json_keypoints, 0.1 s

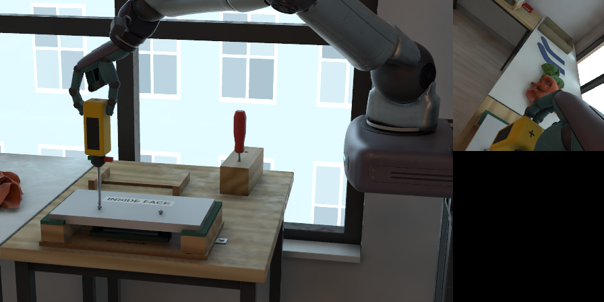R 640 40 273, -1 0 -100, 100 -7 -1, 36, tips 15 20 124, 24 71 125, 5 70 125, -10 43 56, -22 42 51. Base. Camera 156 1413 596, 16 -95 -27, -99 -17 2
{"arm": {"points": [642.0, 39.9, 393.1, 612.5, 42.1, 273.5, 668.1, 38.5, 272.7], "thumb": [15.3, 19.8, 124.4], "index": [24.3, 70.7, 125.2], "middle": [5.2, 70.4, 125.5], "ring": [-10.3, 42.6, 55.5], "little": [-22.1, 42.1, 50.8]}, "base": [0.0, 0.0, 0.000]}

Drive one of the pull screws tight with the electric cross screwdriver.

{"arm": {"points": [641.9, 40.0, 389.4, 619.9, 41.7, 269.7, 660.7, 39.0, 269.1], "thumb": [18.2, 55.8, 112.2], "index": [22.5, 53.8, 120.2], "middle": [4.9, 50.7, 117.5], "ring": [-10.6, 42.1, 56.1], "little": [-21.7, 42.1, 50.8]}, "base": [0.0, 0.1, 0.000]}
